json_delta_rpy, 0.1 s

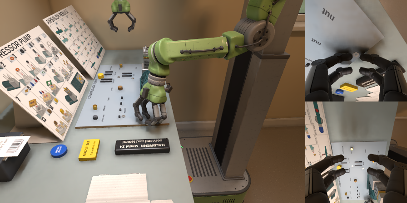R 489 -254 1010, 0 0 -100, -100 -1 0, 52, tips 18 -34 134, 18 34 134, -18 34 134, -18 -34 134. L 381 281 818, 22 18 -96, -64 77 0, 15, tips 18 15 130, 18 -16 131, -18 -16 131, -18 15 131. Base. Camera 390 846 1278, -4 -83 -55, -100 5 0

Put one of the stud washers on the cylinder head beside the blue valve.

{"left": {"position": {"x": 0.6, "y": 0.0, "z": -1.3}}}
